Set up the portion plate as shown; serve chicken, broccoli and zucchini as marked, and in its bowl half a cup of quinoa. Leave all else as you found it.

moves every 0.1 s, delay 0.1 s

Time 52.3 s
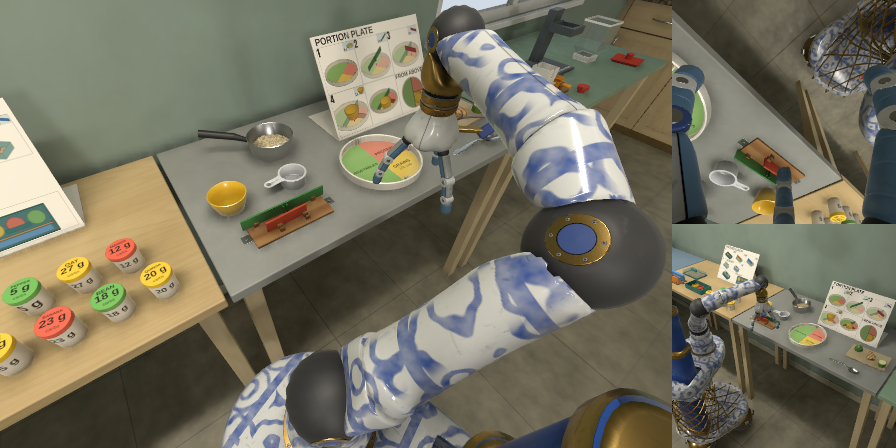C548 R542598370500600500442500419142t500418647i571541647m429541647e555553292 E445548

hold
R500497500
R500490500e500491500
R500482500e500482500
R500476500e499477500
R500475500e499478501
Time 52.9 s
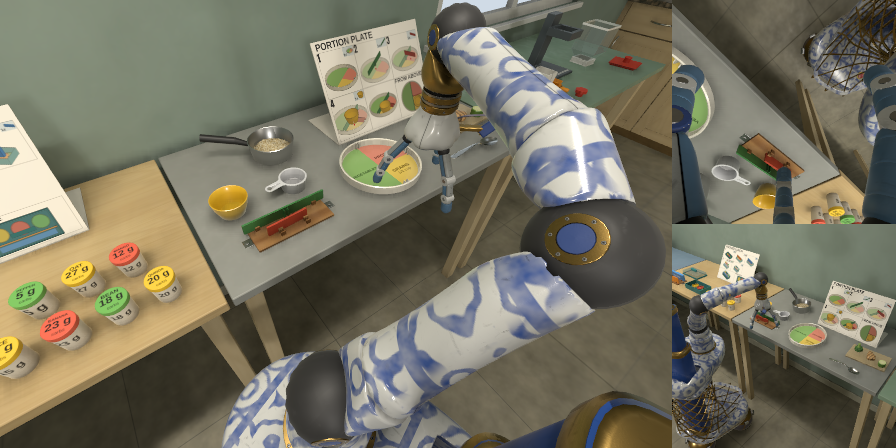C548 R542597370500600500442500419142t500418647i571541647m429541647e554554292 E445548

R499476500e499479501
R500480500e500480500
R500486500e502481499
Re502489499
hold
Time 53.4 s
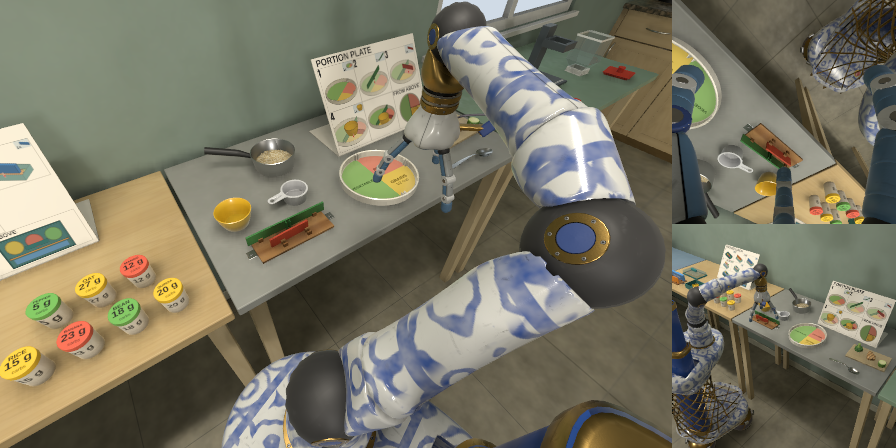C548 R542597370500600500442500419142t500418647i571541647m429541647e554554292 E445548

hold
hold
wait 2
B500497498
B500491496
B500485494
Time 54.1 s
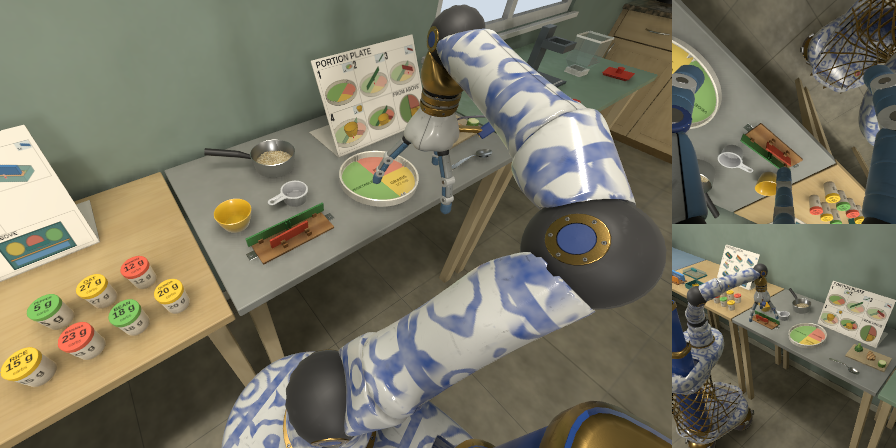C547 R542597370500600500442500419142t500418647i571541647m429541647e555553292 E445548

B500481491
B500476489
B500471487
B500466485
B500462482
